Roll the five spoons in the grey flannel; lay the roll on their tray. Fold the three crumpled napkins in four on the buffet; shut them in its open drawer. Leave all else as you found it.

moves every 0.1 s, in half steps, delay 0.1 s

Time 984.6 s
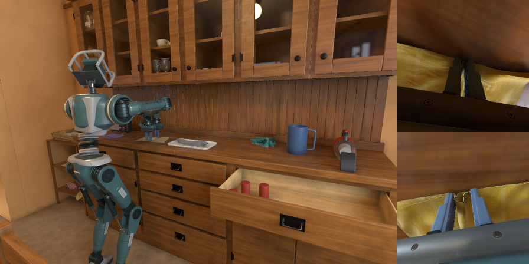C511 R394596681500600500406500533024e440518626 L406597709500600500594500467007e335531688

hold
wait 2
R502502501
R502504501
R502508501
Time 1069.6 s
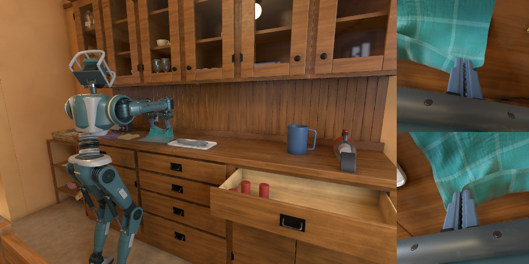C511 R433574702507599513415499553002e444519622 L394574726508599513416500554002e317520699

R503504504
hold
hold
hold
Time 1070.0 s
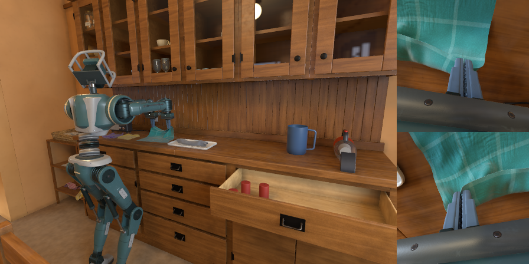C511 R434576703505599509415500553002e441520624 L395576727506599509416500554002e321521697

hold
R499502497 L497502496499498502500
R496504494497498501500 L494504490499496502500
R494506490496494503500 L490508479496494503500
R491508487496492503500 L487510473494492504500
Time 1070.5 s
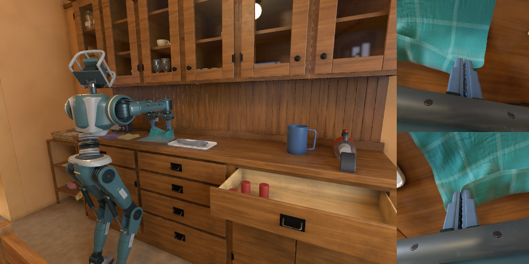C511 R433576703505600508415500553002e442520624 L394576726505600508415500553002e320521697

R493510483495492502500 L485512468494490504500
R492512480494492504500 L485512468494490504500
R490512479494492504500 L484512470495492502500
R492512480495492502500 L486510466495494502500
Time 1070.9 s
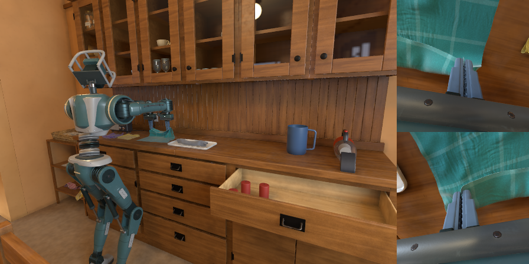C511 R432578699503600505412500548002e443521623 L391578720502600505412500547002e317522699

R492512480495494502500 L486510466496494503500
R493514479496494503500 L488512467496494503500e487500504
R491514478496494503500 L487514469495494502500
R491512478497494501500 L487512469497494501500
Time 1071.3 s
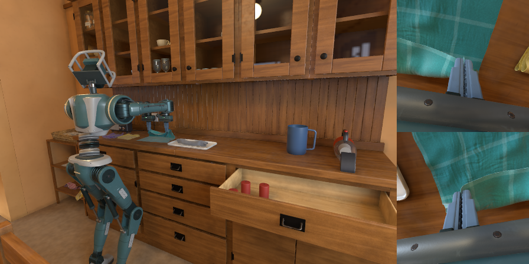C511 R430581695501600501410500543002e445522621 L388581712500600502410499543002e313523700

R491512478 L488512467497494501500
R491512478500496500500 L488512470
R491514478500496500500 L488514470500496500500
R491514478500496500500 L487514469500496500500
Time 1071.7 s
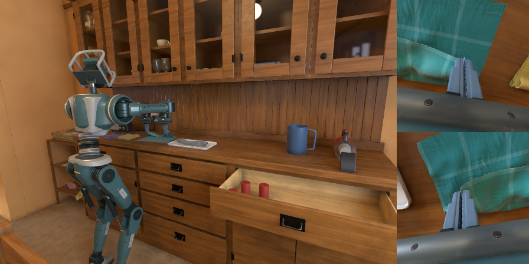C511 R428583690500600500408500540002e447523617 L385583706500600500408500539002e310525701

R492514476500496500500 L487514469500496500500
R490516475500496500500 L488516470500496500500
R489516477 L490516470
R489516477499498502500 L490516470499498502500
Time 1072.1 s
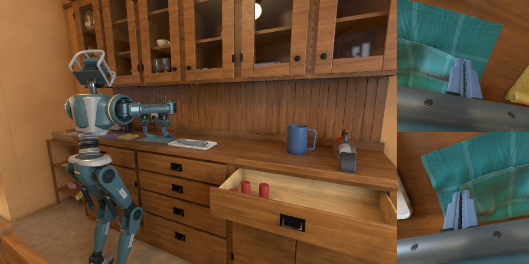C511 R426587685501600501407500537002e450525614 L382587699500600500407500537002e307527702

R490518475499496502500 L488518470e490502502
R491520473 L488520471500498500500
R490520475 L489520472
R492518476 L490520475
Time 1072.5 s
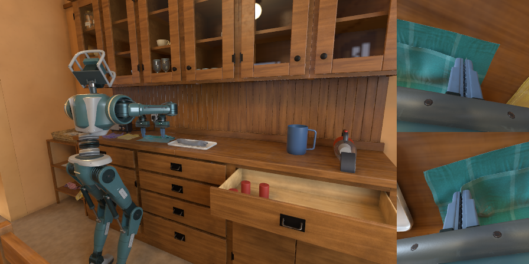C511 R423591679500600500407500536002e452527610 L380590692500600500406500535002e306528702

R494516481 L494516481
R496510487 L496510489
L498504495
R498502499
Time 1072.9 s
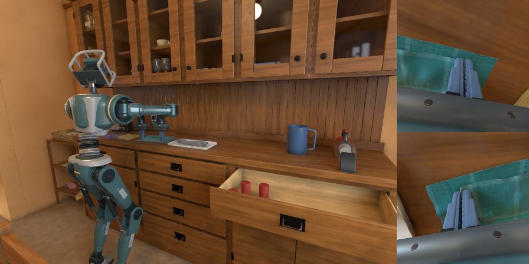C511 R422594675500600500407500536002e454528608 L379594688500600500406500535002e305530702

hold
hold
hold
R499500497 L497500496
R496502494 L494502495
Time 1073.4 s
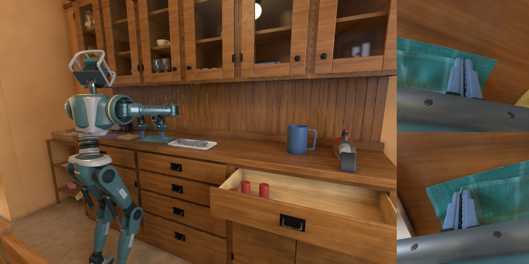C511 R422594675500600500407500536002e454528608 L378594688500600500406500535002e305530702

R496502491 L490504493
R496502491 L490504493
R496502491 L490502493
R495502493 L492502494
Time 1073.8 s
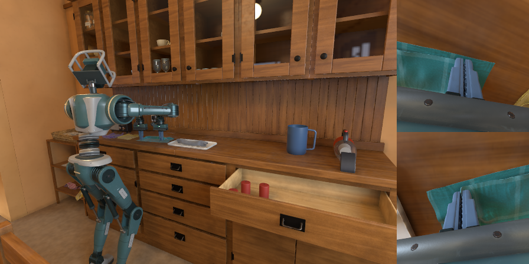C511 R421594673500600500407500536002e454528607 L377595687500600500406500535002e304530702

R497502496
hold
hold
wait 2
R503500499501500498510 L498500499500500500510
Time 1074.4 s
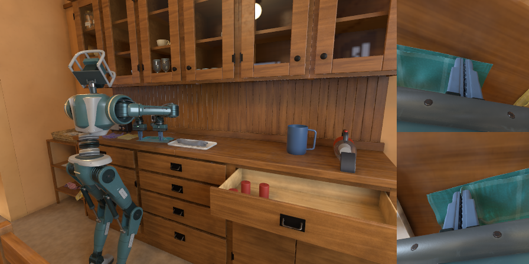C511 R420595673500600500407500536002e454528606 L376595686500600500406500535002e303531703

R504500497501500498521 L497500501500500500523
R505498498 L495500502
R507500499500500500532 L492500503500500500521
R508500497 L491500504
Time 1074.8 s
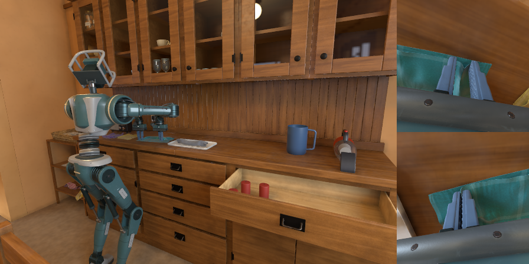C511 R421595672500600501407500536002e455528606 L375595686500600500406500535025e303531703

R509500496500500500537 L488500505500498500516
R512500495 L487500504
R513500496500500500530 L487500504500500500516
R513500496 L486500506
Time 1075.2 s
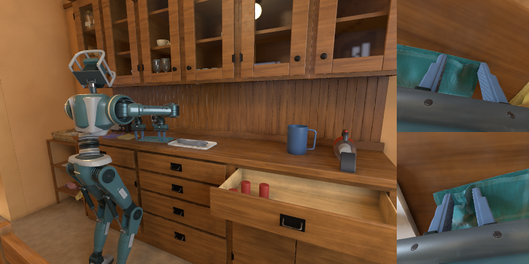C511 R423595671500600501407500536034e455528604 L373595687500600500406500534050e300531703

R511500496 L486500506
R511500496e504494493 L487500504
R511500496e504494493 L488500505
R508500497e503496495 L492500503
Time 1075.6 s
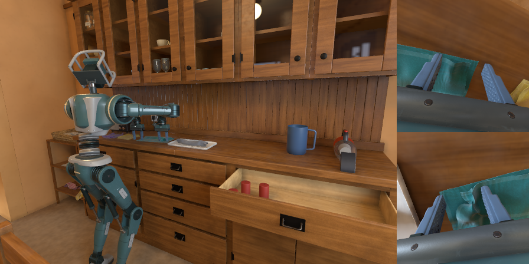C511 R426595670500600501407500536055e456528603 L370595688500600500406500535062e297530704

Re501500498
hold
hold
R498494499 L500494500
R498488499 L500490500
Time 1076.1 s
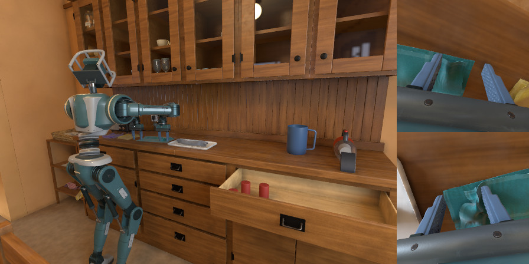C511 R427595670500600501407500536055e457527602 L369595688500600500406500535062e296530704

R500480500499498502500 L502484501
R500476500499498502493 L502482501500500500493
R497480501 L503484499
R494488504498500499493 L505490498
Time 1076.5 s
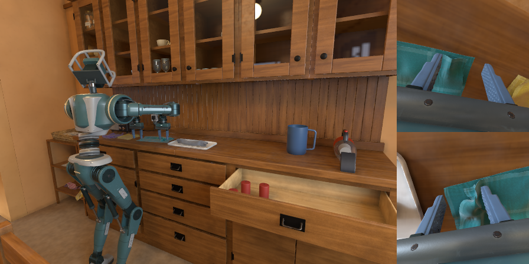C511 R427591670500600500406500535051e457526602 L369592688500600500406500535062e296529704

R491494504498500499493 L507496499
R488498505500500500493 L509498500
R487498504500500500493 L511498501
R487500504500500500493 L511498501500502500493
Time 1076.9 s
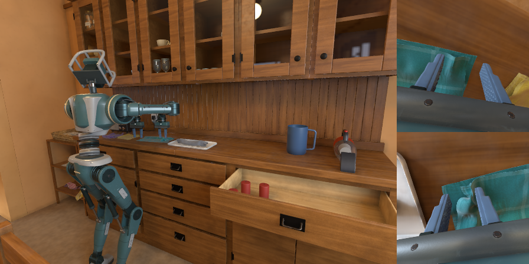C511 R425589671500600500406500535037e456525603 L370590688500600500406500535055e297528704

R487500504500500500493 L511500501
R488500505500500500493 L510500498500500500493
R491504504500500500493 L507502499
R493508501500500500494 L504506500500500500493
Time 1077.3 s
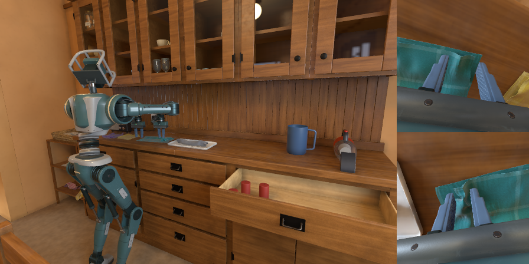C511 R422589672500600500406500535023e455525605 L373590688500600500406500535041e299528703

R496514500 L503512499
R499518502 L502516501501500498493
R502520501 L500518500
R500520500 L500518500
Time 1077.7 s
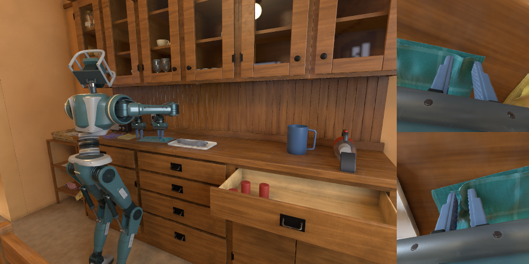C511 R421592672500600499406500535017e455526606 L373592688500600500407500535027e300530703

R500518500 L500516500
R500514500 L500512500
R500508500 L500506500
L500502500
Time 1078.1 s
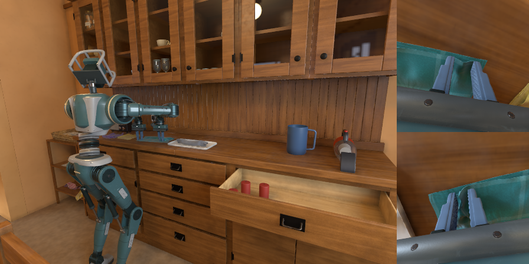C511 R421596672500600499406500535017e454528606 L373596688500600500406500535027e300531703

hold
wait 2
R500502500 L500502500
hold
R500504500 L500504500
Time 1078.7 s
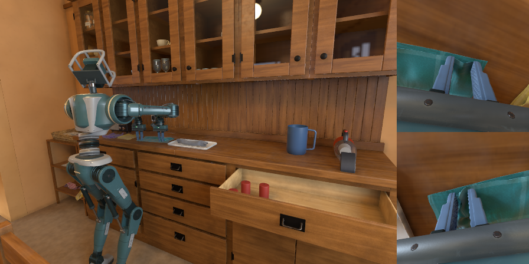C511 R421596672500600500406500535017e454528606 L373596688500600500406500535027e300532703

hold
R500504500 L500504500
hold
R500504500 L500502500
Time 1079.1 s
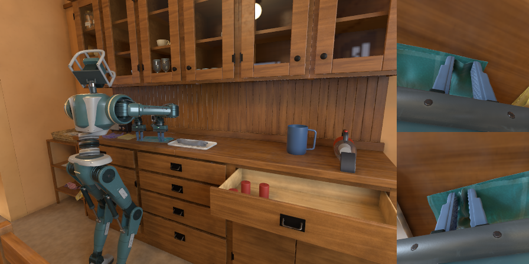C511 R421597672500600500406500535017e454529606 L373597688500600500406500535027e300532703

R500504500500500500505 L500502500
L500504500
R501504498 L500504500
hold
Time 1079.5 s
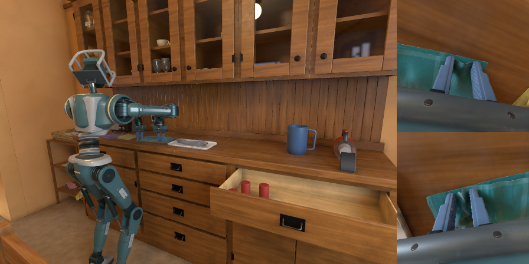C511 R421597672500600500406500535022e454529606 L373597688500600501406500535027e300532703

hold
hold
L500502500
hold
hold
hold
R500502500
hold
hold
hold
R500504500
hold
hold
hold
R501502498
hold
hold
R500504500
hold
R500502500
hold
hold
R500504500
hold
hold
R500502500
hold
hold
R500504500
hold
hold
R500502500
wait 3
R500504500
hold
hold
R500502500
hold
hold
R500504500
hold
R500502500
hold
hold
R503504499500500500505
R504504497
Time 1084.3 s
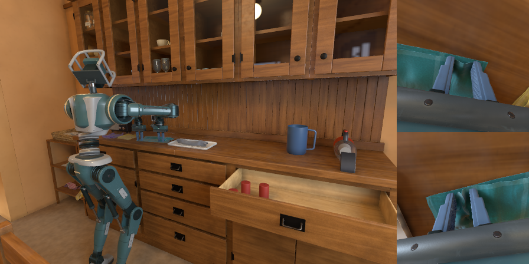C511 R421597672500600500406500535022e454529606 L373597688500600501406500535027e300532703

R505502498500500500507 L500500500499500502504
R506502496 L500496500
R506502496500500500505 L500496500
R506502496 L497500501
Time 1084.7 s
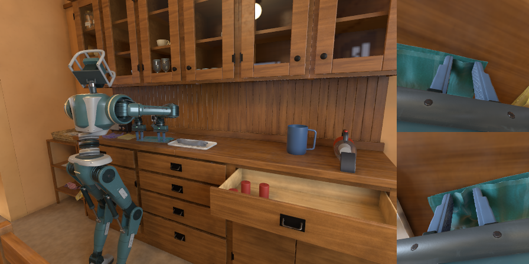C511 R422597672500600500406500535035e455529606 L373597688500600500406499535031e300532703

R504502497500500500506 L497500501500500500504
R504502497 L499498502
R506502496500500500505 L499496502
R506502496 L497500501
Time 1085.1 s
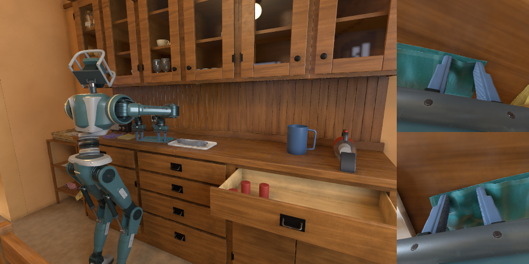C511 R423597671500600500406500535046e455529605 L373596688500600500407500536035e300532703

R506502496500500500504 L497502501500500500504
R506504496 L497504501
R505504498500500500503
R504502497 L497504501
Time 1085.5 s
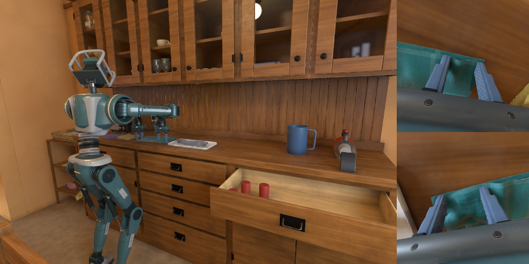C511 R424597670500600500406500535054e456529603 L372597688500600500407500536039e299532703

R504502497
R505504498 L499504502
hold
R503502499
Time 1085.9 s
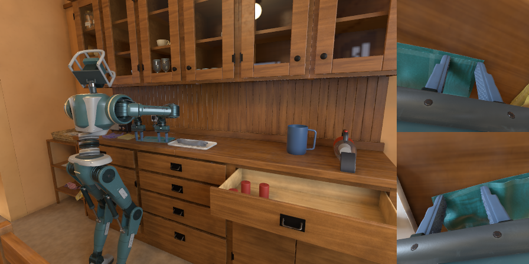C511 R425597670500600500406500535054e456529603 L372597689500600500407500536039e299532703

hold
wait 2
R500496500 L500498500500500500503
R500488500 L500490500
R500476500 L500478500
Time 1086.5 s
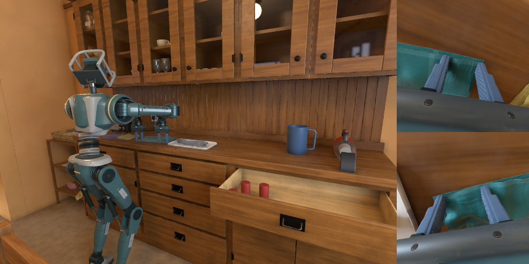C511 R425597670500600500406500535054e456529603 L372597689500600500407500536042e299532703

R500468500500500500493 L500468500
R500466500 L500466500
R500470500500500500495 L501470503500504500500
R502480501 L500480504500514500500
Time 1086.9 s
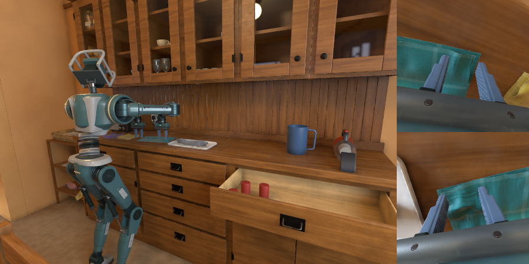C511 R425590670500600500406500535044e457526602 L372590689500600500407500536042e299529703

R502490501 L502490510500526500500
R500496500 L502494514500532500500
L504496515500536500500
R500496500 L502496514500536500500
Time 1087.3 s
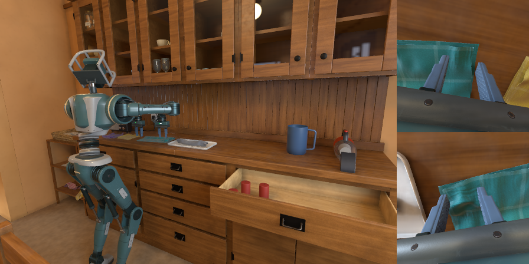C511 R425588670500600500406500535044e457525602 L372588691500600500415500553042e298528704

R500496500 L502494514500536500500
R500496500 L502494514500536500500
R500496500 L502496514500536500500
R500496500 L504496515500536500500
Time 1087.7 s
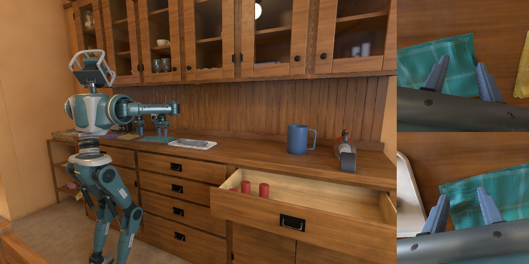C511 R425587670500600500406500535044e457525602 L373587694500600500433500574042e298527704

R500496500 L504494515500536500500e502488501
R500496500 L502494514500538500500
R500496500 L502494514500536500500
R499494502 L502496514500536500500
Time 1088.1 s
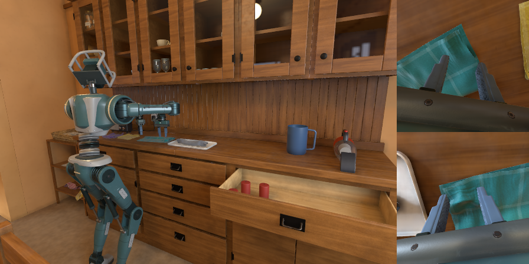C511 R425586670500600500406500535044e457525602 L373586697500600500456500590042e298526704

L502496514501536498500
R500496500 L502496514501536498500
R500496500 L502496514502538501500
R502494501 L504494515502538501500
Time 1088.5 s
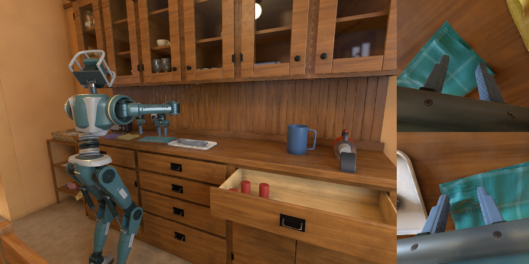C511 R425585670500600500406500535044e457524602 L374585701500600500482500598042e298525704

L504494515500536500500
R500496500 L502494514500536500500
R500496500 L502496514500536500500
R500496500 L502494514500536500500e504490500
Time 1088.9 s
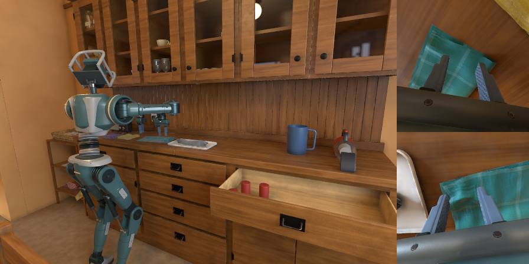C511 R425584670500600500406500535044e457524602 L374583704500600500510500599042e299525704

R500496500 L503496513500534500500
L503496508500522500500
hold
hold
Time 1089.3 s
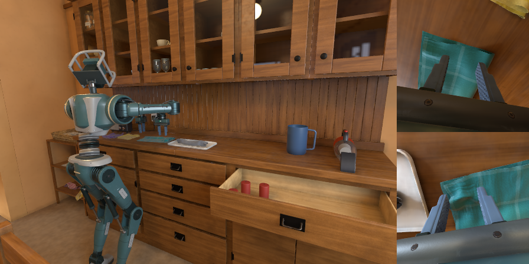C511 R425584670500600500406500535044e457523602 L375583706500600499530501595042e300524704

hold
R496498498 L505498507503514499500
R494498499 L512496513503530499500
R492498503498502499500 L516498513500536500500
R489500504 L517500511500536500500
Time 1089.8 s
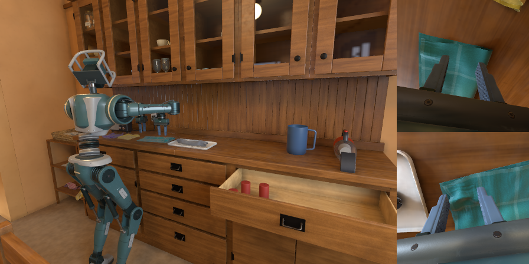C511 R425583670500600500406500535044e457523602 L376582707500600501540499592042e301524704

R489500504500500500500 L519500512500536500500
R490500502 L518500513500536500500
R492500503 L519500512500536500500
R492500503 L518500513502536501500
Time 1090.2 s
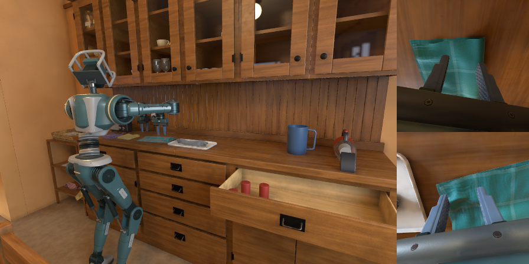C511 R423583671500600500406500535044e456523604 L380582710500600500563500577042e305524703

R489500504 L518500513502536501500
R489500504 L518500513500536500500e521492495
R492500503 L519500512501536498500
R492500503 L519498512501538498500
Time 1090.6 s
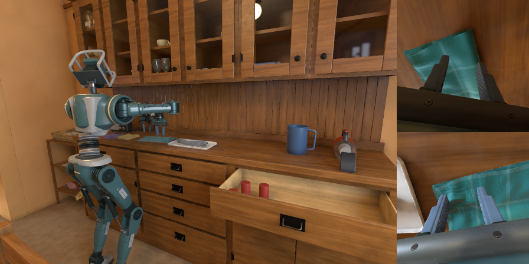C511 R420583671500600500406500535044e455523605 L384582713500600500582500558042e310524701

R490500502 L518500513500538500500
R489500504 L518500513500536500500
R491500504 L518500513502536501500
R489500504 L519500512502536501500
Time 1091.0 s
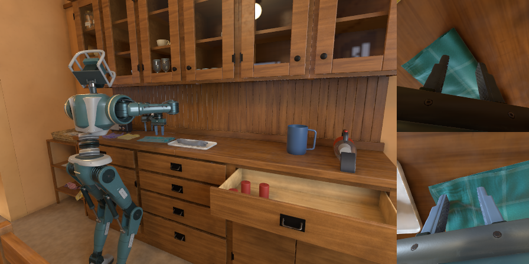C511 R418583672500600500406500535044e455523607 L388582715500600500595500533042e314524700

R485502504 L522500505500534500500
R479502507 L528502498500532500500
R467502512 L538504490501534498500
R457502519 L548506484501536498500
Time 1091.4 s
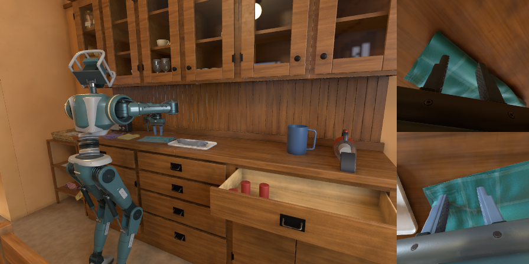C511 R415583673500600500406500535044e453523609 L393582717500600500600500507042e320524697

R452502520 L552506481500536500500
R453502519 L550504480502534501500
R458502517 L545504482502530501500
R464500513 L538504486500526500500
